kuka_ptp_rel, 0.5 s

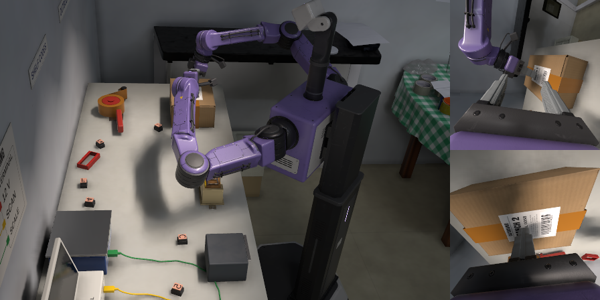R joints 121 17 67 77 -37 -84 35, 584 -19 980, 19 17 -97, -67 74 0, 0. L joints 79 72 118 125 -55 -44 90, 487 97 1079, 41 -85 -33, -23 25 -94, 70. Torso joints 641. Base. Camera -531 1512 1971, 43 -70 -57, -83 -56 7

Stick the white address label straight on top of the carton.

R: PTP_REL {A1 0.42, A2 -0.15, A3 0.05, A4 -0.46, A5 0.69, A6 -0.59, A7 -0.09}
L: PTP_REL {A1 -0.06, A2 0.05, A3 0.02, A4 0.03, A5 0.03, A6 0.04, A7 -0.08}
